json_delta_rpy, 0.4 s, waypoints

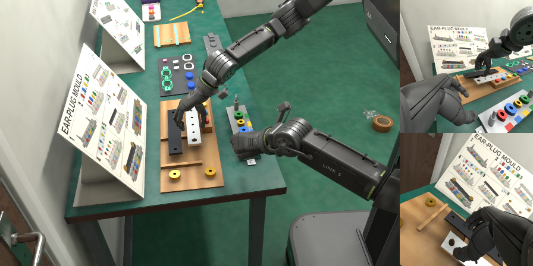R 561 -86 81, -1 13 -99, 100 8 0, 46, tips 12 10 105, 18 68 105, 3 69 105, -10 69 102, -23 70 92. L 420 32 113, -2 -65 -76, -100 2 1, 18, tips 12 -18 104, 13 -61 106, 5 -36 62, -9 -34 55, -18 -33 50. Base. Camera 494 777 812, 4 -75 -66, -100 1 -7

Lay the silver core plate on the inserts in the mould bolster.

{"right": {"position": {"x": -2.5, "y": -2.6, "z": -50.9}, "rotation": {"roll": -0.3, "pitch": 0.3, "yaw": -0.5}, "thumb": {"thumb_x": 0.1, "thumb_y": -0.3, "thumb_z": 0.0}, "index": {"index_x": 0.1, "index_y": 0.6, "index_z": 0.2}, "middle": {"middle_x": 0.0, "middle_y": 0.6, "middle_z": 0.0}, "ring": {"ring_x": -0.1, "ring_y": 0.0, "ring_z": 0.0}}, "left": {"position": {"x": -0.1, "y": -0.3, "z": 0.0}, "thumb": {"thumb_x": 0.1, "thumb_y": 0.6, "thumb_z": 0.0}, "index": {"index_x": 0.0, "index_y": 0.1, "index_z": 0.0}, "middle": {"middle_x": 0.0, "middle_y": -0.1, "middle_z": 0.2}, "ring": {"ring_x": 0.0, "ring_y": 0.0, "ring_z": -0.5}, "little": {"little_x": 0.3, "little_y": -0.1, "little_z": -0.5}}}
